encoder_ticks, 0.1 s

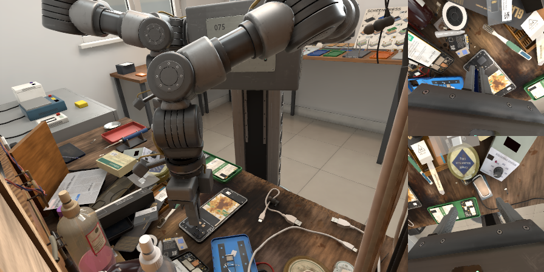R joints 109 19 -107 136 -70 5 49, 370 -140 92, 0 0 -100, -41 -91 0, 88. L joints 101 -7 -120 64 -66 23 -97, 595 15 43, 1 0 -100, -98 -18 -1, 8. Torso joints 618. Base. Camera 912 215 425, -80 -39 -47, -38 92 -11
3286,2268,833,3591,1250,2106,2601,88,3195,1973,684,2778,1302,2306,947,8,618,0,0,2048

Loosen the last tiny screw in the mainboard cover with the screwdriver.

3286,2268,833,3590,1250,2107,2600,88,3164,1982,751,2753,1237,2255,1228,0,618,0,0,2048
